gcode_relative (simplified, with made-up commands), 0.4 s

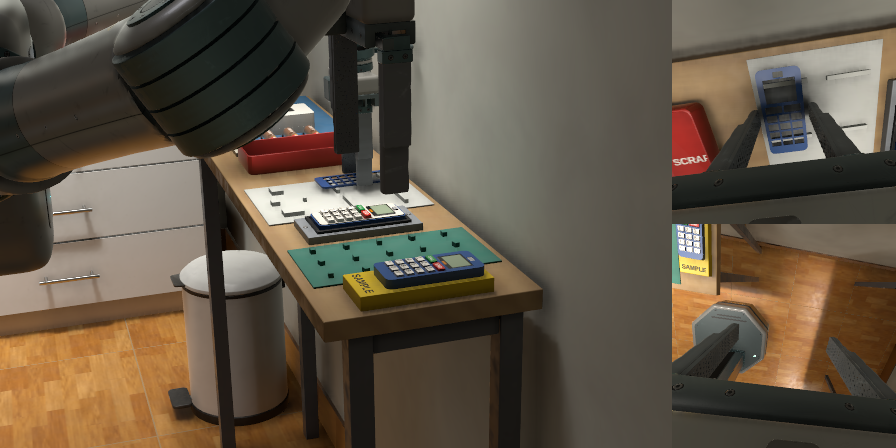R 417 -362 255, 0 0 -100, 0 -100 0, 128. L 628 328 20, 0 -3 -100, -2 -100 3, 70. Camera 92 -1325 555, 27 90 -34, 95 -30 -3

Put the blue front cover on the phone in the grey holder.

T2 G91 G1 X0.1 Y-0.1 Z-0.8 A0.3 B0.1 C-0.3 S70.0
